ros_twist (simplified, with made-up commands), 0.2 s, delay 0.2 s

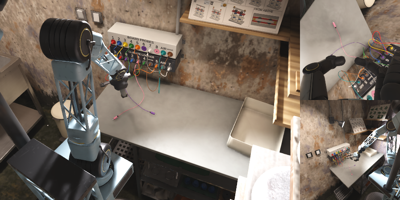R 539 211 285, 41 28 -87, 52 71 47, 24, tips 0 -25 158, 30 124 157, 0 23 160, -30 125 157. Base. Camera -249 -486 1239, 59 37 -72, 52 -85 -2

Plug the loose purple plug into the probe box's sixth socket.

twist: {linear: {x: -0.021, y: -0.101, z: -0.089}, angular: {x: -0.21, y: 0.24, z: -0.47}}
gripper: {position: 0.024}
thumb: {thumb_x: 0.000, thumb_y: 0.000, thumb_z: 0.000}
index: {index_x: 0.000, index_y: 0.000, index_z: 0.000}
middle: {middle_x: 0.000, middle_y: 0.000, middle_z: 0.000}
ring: {ring_x: 0.000, ring_y: 0.000, ring_z: 0.000}
cmd_vel: {linear: {x: 0.000, y: 0.000}, angular: {z: 0.00}}
